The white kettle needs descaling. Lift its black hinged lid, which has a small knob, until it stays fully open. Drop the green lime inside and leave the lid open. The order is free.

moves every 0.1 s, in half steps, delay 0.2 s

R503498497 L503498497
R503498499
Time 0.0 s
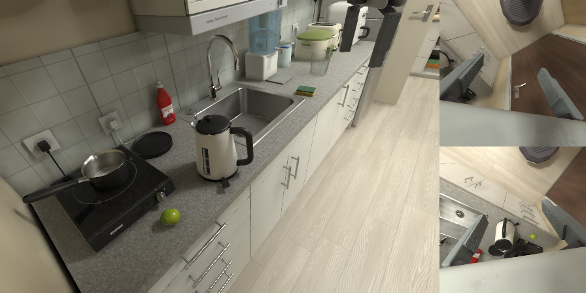C538 R571543375500600500508500400104e632469386 L577527280500600500507500400104e609453221

R496500505500500504500
R485502518498502510500
R473506530495504517500 L503500499
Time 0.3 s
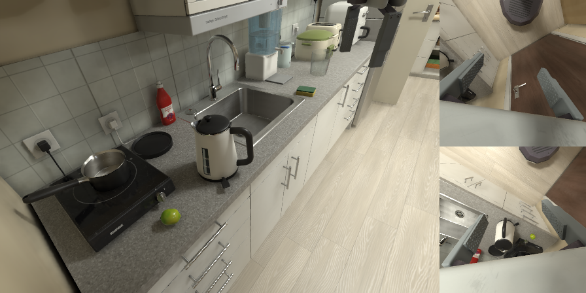C538 R571543375500600499508499400104e632469386 L577526280500600500507500400104e609453221

R461508545494506526500
R451514558497508531500e515564560
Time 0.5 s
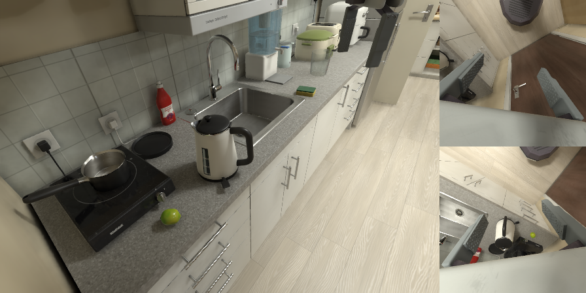C538 R569543376497600499507499400104e632471387 L577526280500600500507500400104e609453221

R441518569495510535500e513578565
R433524577496512537500e508590568
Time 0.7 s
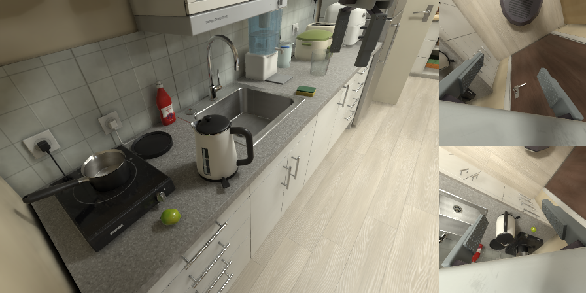C538 R565544381489599497505498400104e634475392 L577527280500600500507500400104e609453221

R426530580495514539500e502602565
R419540582497516540500e492616564
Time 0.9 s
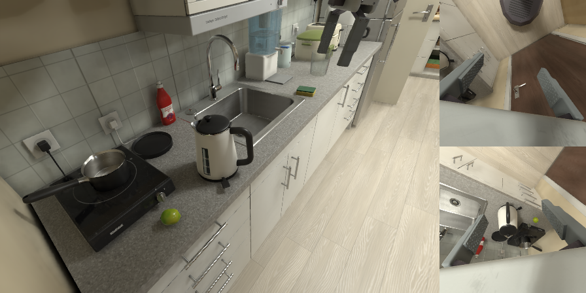C538 R559546388477597496502496400104e635482398 L577527281500600500507500400104e609454221

R412550582498518538500e479628558
R406558575500518534500e464630548
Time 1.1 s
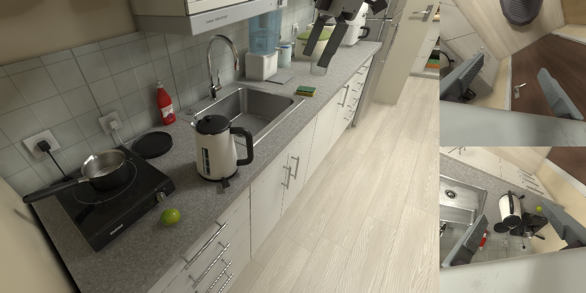C538 R552549396465593495498494400104e636492405 L577527281500600500507500400104e609453221

R401564562501518530500e449630536
R399568544503518525500e437624523
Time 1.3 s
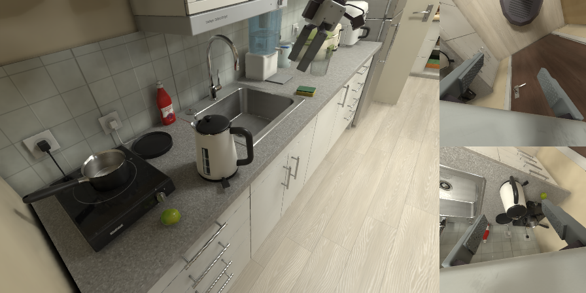C538 R543554405453588496493492401104e635504411 L577527281500600500507500400104e609454221

R397568528505518521500e423620511
R397564511506516517500e416610500
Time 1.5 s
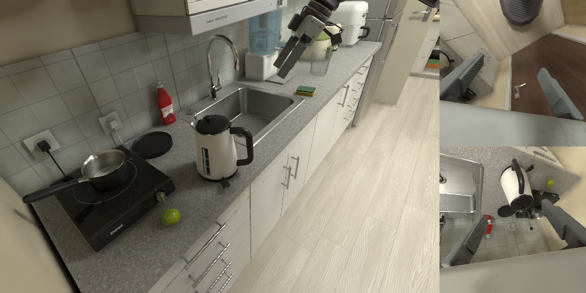C538 R533560412444583499489490401104e630517415 L577527281500600500507500400104e609454221

R399558495508512514500e413594487
R403550479509510510500e410576478
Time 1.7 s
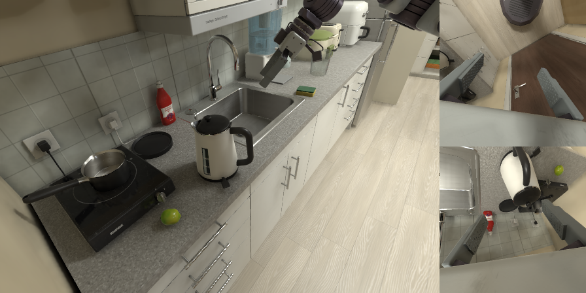C538 R522568415438578503483490402104e622529416 L577527281500600500507500400104e609454220

R411536470510508508500
R423524466510506506500
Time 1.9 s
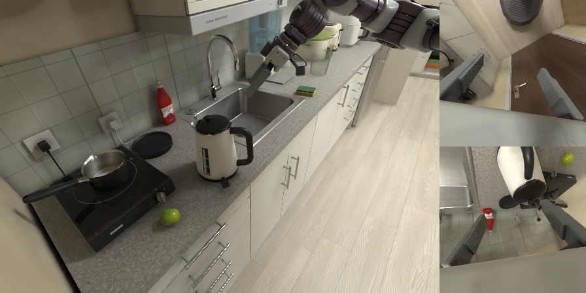C538 R512574415435575507479491403104e614539415 L577526281500600500507500400104e608453220

R436518466511504504500
R448510467509504504500
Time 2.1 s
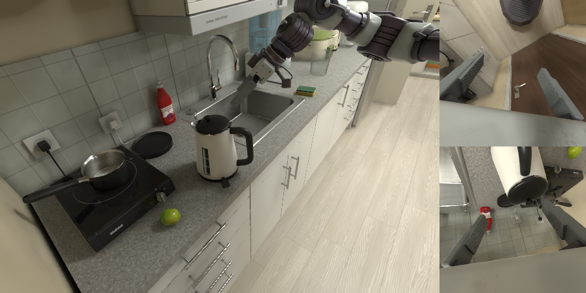C538 R502579413433574511477493403104e605545412 L576527281500600500507500400104e609454221

R462506472507502503500
R478500480506502502500
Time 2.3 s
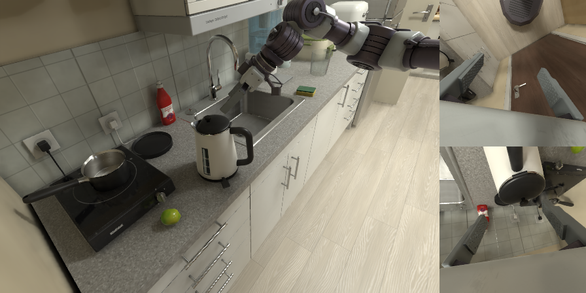C538 R495581409432572514476497403104e598549409 L577526281500600500507500400104e610454221

R491498490
hold
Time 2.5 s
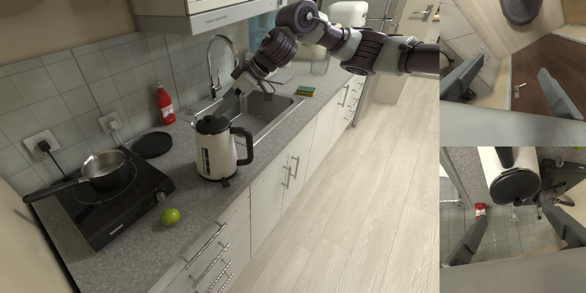C538 R490582406432571517475499403104e593551407 L577527280500600500507500400104e610454221

hold
hold
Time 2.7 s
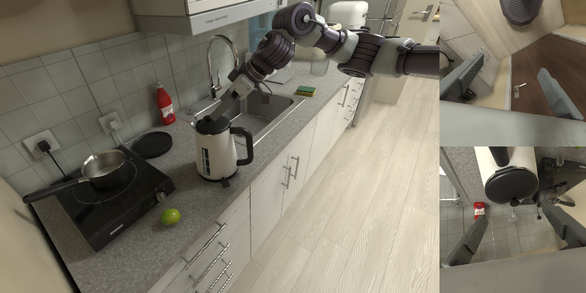C538 R489582405432571518474500403104e592552406 L577527280500600500507500400104e610454221

hold
hold
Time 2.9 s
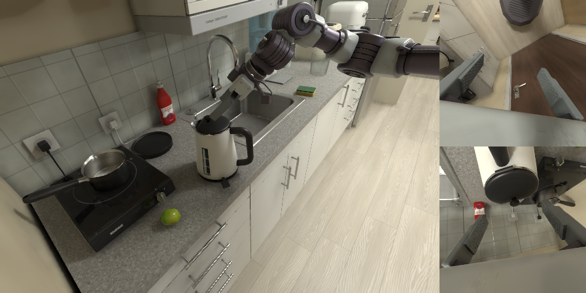C538 R489582406432571518474500403104e592552406 L577527281500600500507500400104e610454221

hold
R506496496
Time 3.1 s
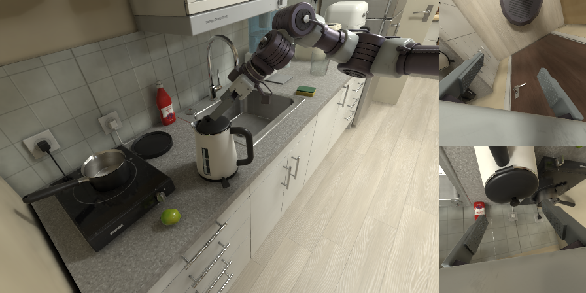C538 R489582406432571518474500403104e592552406 L577527281500600500507500400104e610454221

R506494496
R506494496
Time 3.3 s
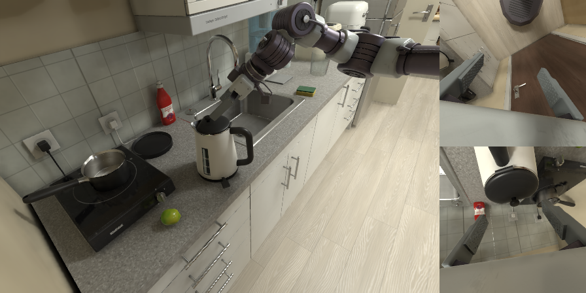C538 R489582406432571518474500403104e592552406 L577527281500600500507500400104e610454221

hold
hold
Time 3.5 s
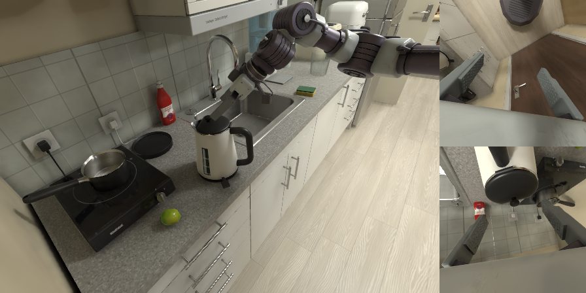C538 R489582405432571518474500403104e592552406 L577527281500600500507500400104e610454221

hold
R494508500498500495460e486494492
R487518501496500488460e470488484
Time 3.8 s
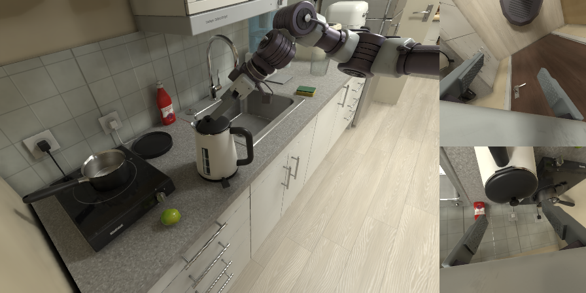C538 R489581405432571518474500403104e592552406 L577527281500600500507500400104e610454221

R476528501497498481460e452480475
R471534502495498479460e440478466
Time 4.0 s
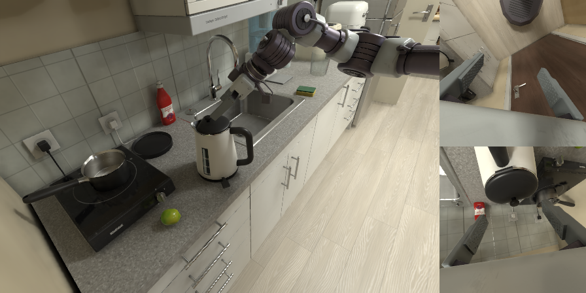C538 R489582405433572518474500403104e591551405 L577527281500600500507500400104e609454221

R469534503494500476460
R471534504494500476460
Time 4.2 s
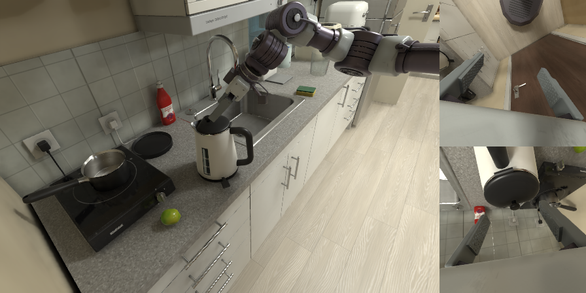C538 R486585406437576516475500403090e587549403 L577527281500600500507500400104e609453220

R474532501497500481464
R478526502498500489500
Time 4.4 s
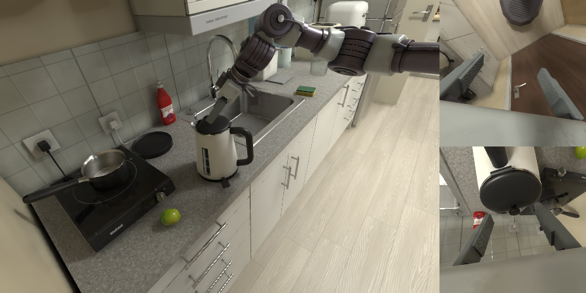C538 R482589407443581514475500403073e580547399 L577527281500600500507500400104e609453221

R485516500
R491508501
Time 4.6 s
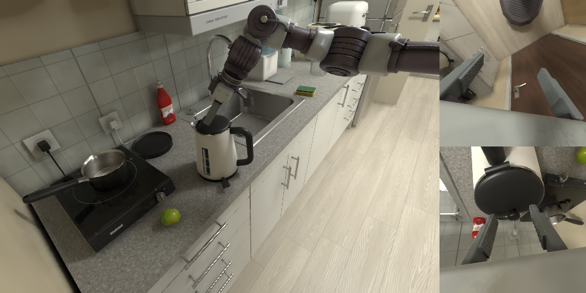C538 R479593407450585512476500403055e573545394 L576527281500600500507500400104e609453221

hold
R501502498
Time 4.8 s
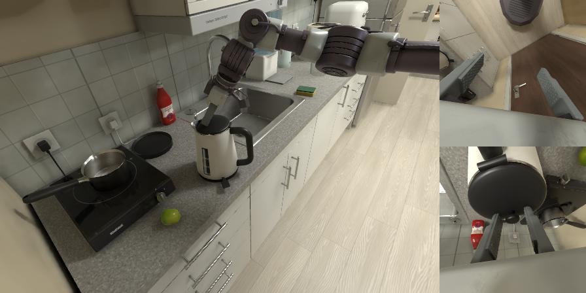C538 R477595407452587512476500403037e570543391 L576527280500600500507500400104e609453220

hold
hold
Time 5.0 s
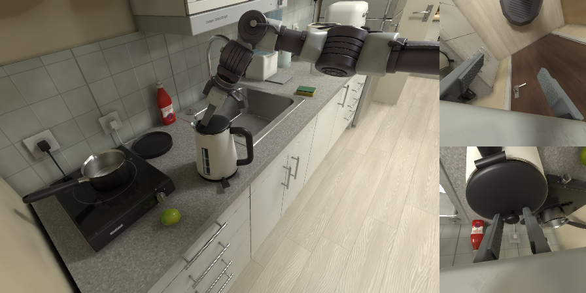C538 R476595408451587512475500403037e569543390 L577526280500600500507500400104e609453220

R501502498500500500483
hold
hold
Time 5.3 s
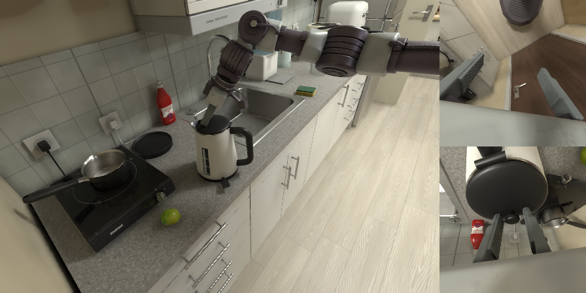C538 R476595408451586513475500403036e569543390 L577527280500600500507500400104e609453221

R503500497
hold
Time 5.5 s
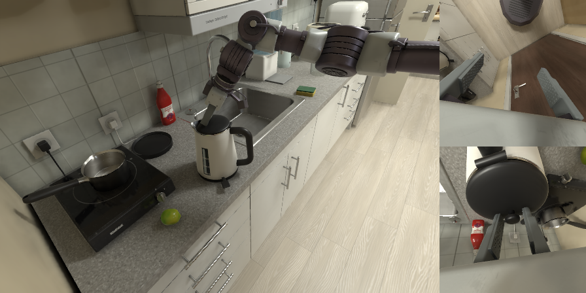C538 R476595408451587513475500403032e569543390 L577527280500600500507500400104e609453221

hold
R506494496501498503500
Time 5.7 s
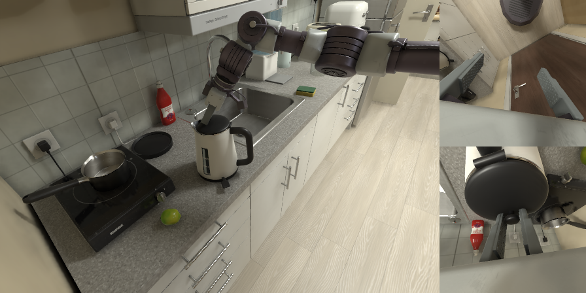C538 R476595408451587512475500403023e569543390 L577527281500600500507500400104e609453221

R506486496503498508495
R510474495504498517500
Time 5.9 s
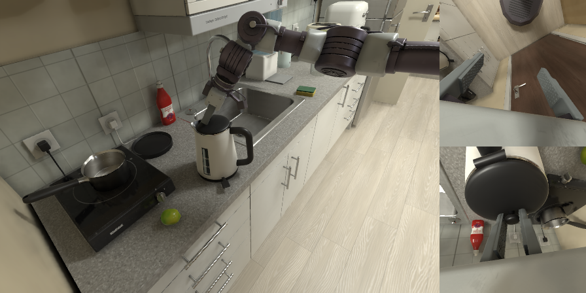C538 R476595408451587512475500403023e569543390 L577527281500600500507500400104e609453221

R517460496507498526500
R526452495507498531500
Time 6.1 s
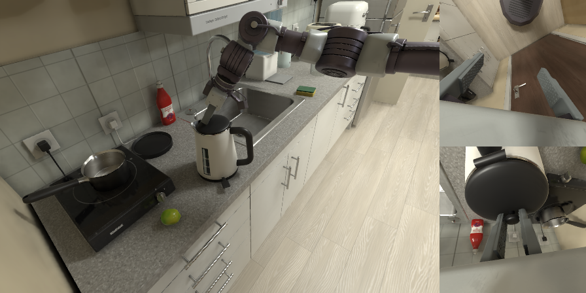C538 R476595408450585513476500403023e571545392 L576527281500600500507500400104e609453220

R531454493507500531500
R535458492507500531500
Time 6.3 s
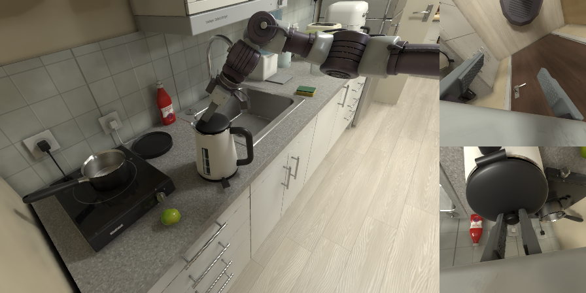C538 R477592408442580514476500403023e577548397 L576527281500600500507500400104e609453220

R537466493509500531500
R540470492509500531500
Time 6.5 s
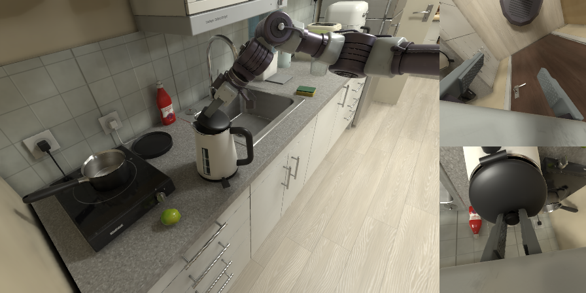C538 R479587407433573516476500403023e585550402 L577527280500600500507500400104e609453220

R542476491509500531500
R544482491507498531500
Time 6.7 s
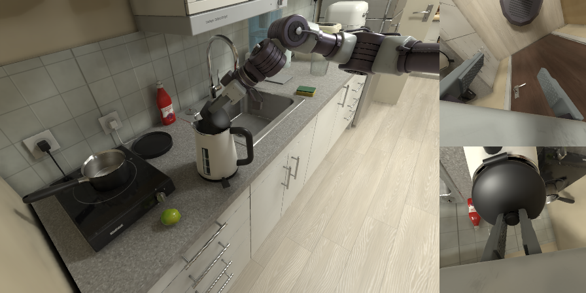C538 R483583406426564518476500403023e594551407 L577527280500600500507500400104e609453220

R545486490507498531500
R542492491507498526500
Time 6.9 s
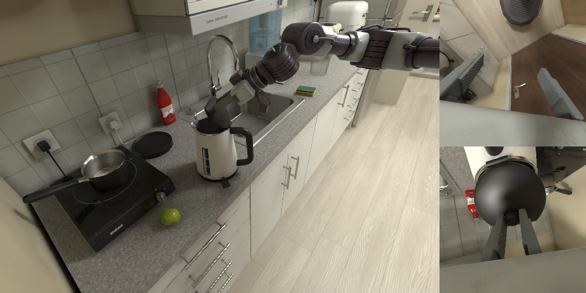C538 R487581405419555520476500403023e604549411 L577527280500600500507500400104e609453221

R533498492507500520500
R521500495504500512500
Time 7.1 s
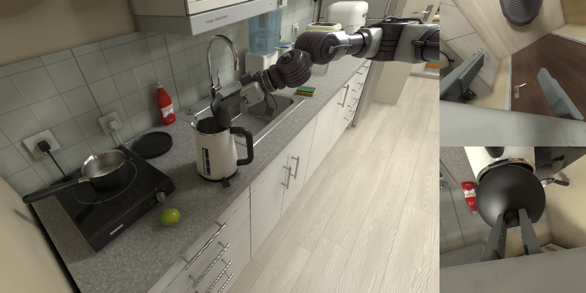C538 R491579404413544521477500403023e613544414 L577527281500600500507500400104e609453221

R511500498
R504502500
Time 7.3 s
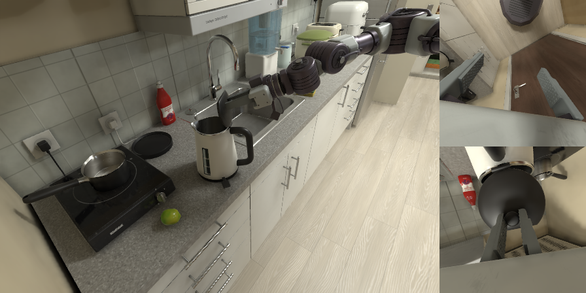C538 R495579403409536521477500403023e617540416 L577527281500600500507500400104e609453221

hold
hold
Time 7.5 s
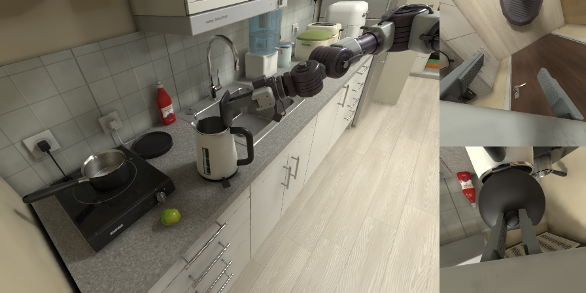C538 R496579403409534522477500403023e618539416 L577527281500600500507500400104e609453221

R507502498500500500540
R509500499500500500540
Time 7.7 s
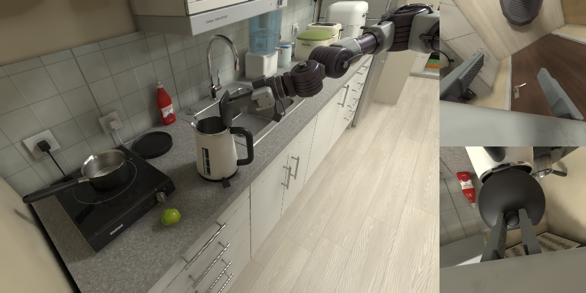C538 R495579403409534522477500403023e618539416 L576527280500600500507500400104e609453221

R511500498500500500540
R515494495500502500540
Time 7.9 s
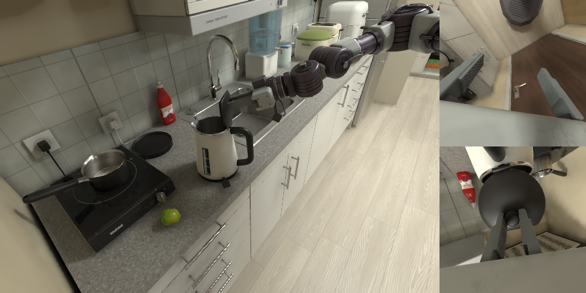C538 R496579403408534522477500403024e619539416 L577527281500600500507500400104e609453221

R532490489500502500540
R549484478500500500534
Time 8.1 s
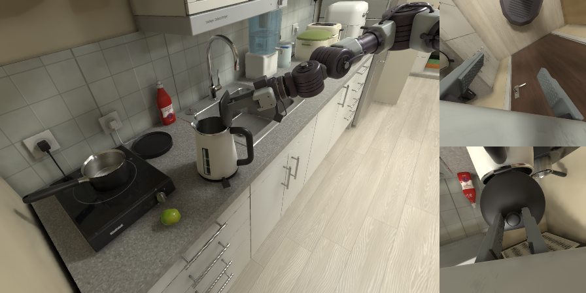C538 R497579403409534521477500403037e619538416 L577527281500600500507500400104e609453221

R558480450500498496500
R550482423498498493500
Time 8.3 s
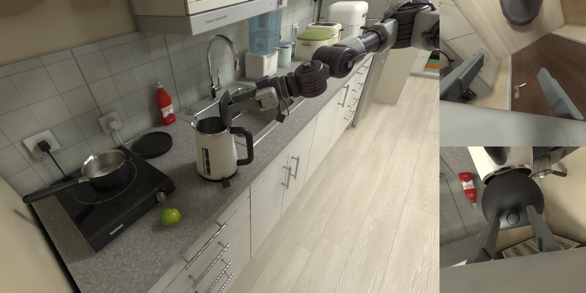C538 R499578402409534522476500403055e620536416 L577527281500600500507500400104e609453221

R508488409497500490500
R465498409497500490500
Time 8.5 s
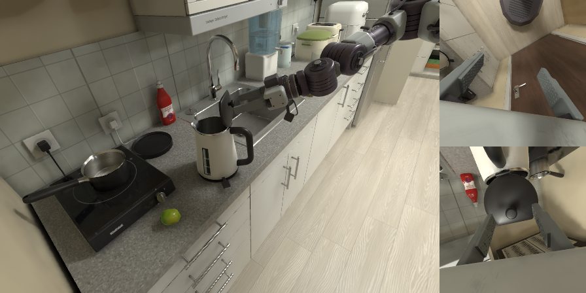C538 R505577398409535521477500403073e623530416 L577527281500600500507500400104e609453220

R429504412497500490500e366636458
R414508417498500489500
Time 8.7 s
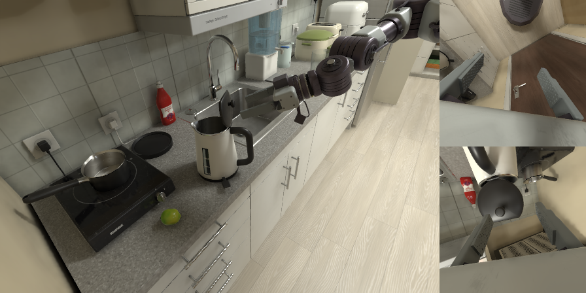C538 R507576389410538521477500403080e621534416 L577526280500600500507500400104e609453221

R407508419498498489500
R412512423498498489500
